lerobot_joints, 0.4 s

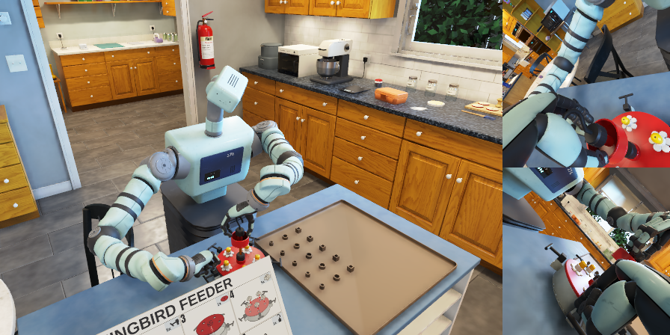R joints 46 62 -18 88 -86 106 73, 487 -247 41, -8 42 -91, -16 89 42, 0, tips 18 37 68, 14 40 105, 5 37 63. L joints 108 4 -41 42 140 -118 -24, 501 -161 149, 0 0 -100, 60 80 0, 38, tips 12 -14 104, 20 -65 105, 6 -65 105. Torso joints 157. Base. Camera 1172 -576 752, -74 50 -45, 57 82 -1
{"right_j1.pos": 46.3, "right_j2.pos": 62.5, "right_j3.pos": -18.1, "right_j4.pos": 88.3, "right_j5.pos": -85.8, "right_j6.pos": 105.9, "right_j7.pos": 72.7, "right_grip.pos": 0, "right_thumb_x.pos": 17.6, "right_thumb_y.pos": 37.2, "right_thumb_z.pos": 67.6, "right_index_x.pos": 14.5, "right_index_y.pos": 39.9, "right_index_z.pos": 104.5, "right_middle_x.pos": 4.9, "right_middle_y.pos": 36.6, "right_middle_z.pos": 62.9, "left_j1.pos": 107.7, "left_j2.pos": 4.4, "left_j3.pos": -41.4, "left_j4.pos": 41.7, "left_j5.pos": 139.7, "left_j6.pos": -117.8, "left_j7.pos": -24.5, "left_grip.pos": 48, "left_thumb_x.pos": 12.1, "left_thumb_y.pos": -13.8, "left_thumb_z.pos": 104.3, "left_index_x.pos": 20.3, "left_index_y.pos": -64.9, "left_index_z.pos": 105.1, "left_middle_x.pos": 5.6, "left_middle_y.pos": -64.9, "left_middle_z.pos": 105.0, "t1.pos": 156.8, "forward.pos": 0.0, "left.pos": 0.0, "turn_left.pos": 0.0}

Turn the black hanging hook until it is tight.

{"right_j1.pos": 46.2, "right_j2.pos": 62.5, "right_j3.pos": -18.1, "right_j4.pos": 88.3, "right_j5.pos": -85.8, "right_j6.pos": 106.0, "right_j7.pos": 72.6, "right_grip.pos": 0, "right_thumb_x.pos": 18.2, "right_thumb_y.pos": 37.2, "right_thumb_z.pos": 67.2, "right_index_x.pos": 14.1, "right_index_y.pos": 40.8, "right_index_z.pos": 105.1, "right_middle_x.pos": 4.9, "right_middle_y.pos": 36.6, "right_middle_z.pos": 62.8, "left_j1.pos": 101.6, "left_j2.pos": 19.2, "left_j3.pos": -50.7, "left_j4.pos": 77.8, "left_j5.pos": 112.4, "left_j6.pos": -89.3, "left_j7.pos": 20.6, "left_grip.pos": 48, "left_thumb_x.pos": 12.3, "left_thumb_y.pos": -13.5, "left_thumb_z.pos": 104.4, "left_index_x.pos": 20.7, "left_index_y.pos": -65.8, "left_index_z.pos": 105.1, "left_middle_x.pos": 5.6, "left_middle_y.pos": -65.3, "left_middle_z.pos": 104.8, "t1.pos": 156.8, "forward.pos": 0.1, "left.pos": 0.0, "turn_left.pos": 0.0}
